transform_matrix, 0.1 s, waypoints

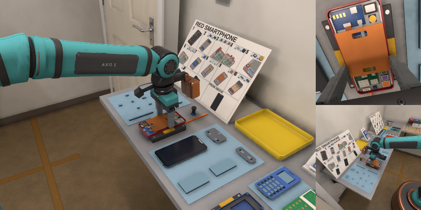R 681 -59 41, 7 -1 -100, 18 98 0, 69. Camera 195 -589 594, 53 63 -57, 76 -65 0
matrix: -0.981 0.182 0.072 0.681 0.181 0.983 -0.014 -0.059 -0.073 -0.001 -0.997 0.041; gripper: 0.069

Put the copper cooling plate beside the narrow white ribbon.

matrix: -0.982 0.173 0.073 0.683 0.173 0.985 -0.014 -0.059 -0.074 -0.001 -0.997 0.041; gripper: 0.067
